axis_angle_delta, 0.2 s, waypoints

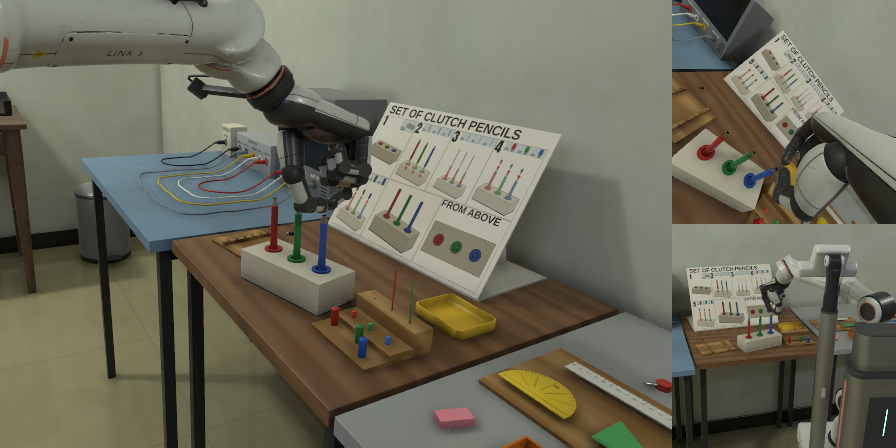R 517 271 147, 19 -14 -97, 91 40 12, 0, tips 23 52 154, 26 79 156, 10 63 94, -15 59 84, -31 58 76. Camera 249 -454 388, 34 89 -32, 94 -34 6

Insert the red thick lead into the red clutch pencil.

position: 0.0 0.0 0.0; gripper: 0.4; thumb: 0.1 -0.4 0.1; index: -0.1 0.7 0.1; middle: -0.1 -0.1 0.8; ring: 0.0 -0.2 0.7; little: 0.0 -0.1 0.2
